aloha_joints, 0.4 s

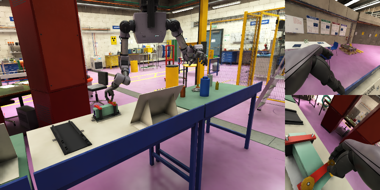R joints -15 5 90 -26 -96 125, 239 -407 126, 0 0 -100, -54 -84 0, 17, tips 14 29 124, 22 61 125, 5 62 125, -12 43 56, -28 40 51. L joints -18 30 132 29 -41 52, 459 262 427, 40 -63 -66, -92 -32 -24, 96, tips 15 12 123, 26 -105 124, 5 -106 125, -16 -106 122, -40 -102 103. Torso joints 764. Base. Camera 1669 -280 569, -95 11 -28, 12 99 -4
[-0.315, 0.527, 2.306, 0.501, -0.723, 0.903, 1.00, 0.015, 0.012, 0.123, 0.026, -0.105, 0.124, 0.005, -0.106, 0.125, -0.016, -0.106, 0.122, -0.040, -0.102, 0.103, -0.255, 0.090, 1.570, -0.449, -1.679, 2.181, 0.18, 0.014, 0.029, 0.124, 0.022, 0.061, 0.125, 0.005, 0.062, 0.125, -0.012, 0.043, 0.056, -0.028, 0.040, 0.051, 0.764, 0.000, 0.000, 0.000]

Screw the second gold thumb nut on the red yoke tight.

[-0.318, 0.533, 2.306, 0.500, -0.719, 0.907, 1.00, 0.015, 0.012, 0.123, 0.026, -0.105, 0.124, 0.005, -0.106, 0.125, -0.016, -0.106, 0.122, -0.040, -0.102, 0.103, -0.129, 0.160, 1.493, -0.131, -1.948, 2.644, 0.02, 0.021, 0.062, 0.109, 0.021, 0.043, 0.118, 0.005, 0.046, 0.117, -0.012, 0.043, 0.056, -0.027, 0.040, 0.051, 0.764, 0.000, 0.000, 0.000]
